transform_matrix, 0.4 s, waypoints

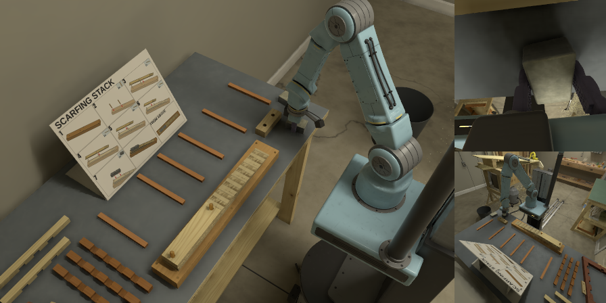R 412 -99 18, 0 0 -100, 12 -99 0, 44. Base. Camera 26 914 1167, 35 -53 -77, -83 -55 0
matrix: 0.993 0.117 -0.002 0.412 0.117 -0.993 -0.004 -0.099 -0.003 0.004 -1.000 0.018; gripper: 0.044
base: 0.000 0.000 0.000

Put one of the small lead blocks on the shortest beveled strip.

matrix: 0.991 0.137 -0.001 0.411 0.137 -0.991 -0.003 -0.089 -0.001 0.002 -1.000 0.075; gripper: 0.031
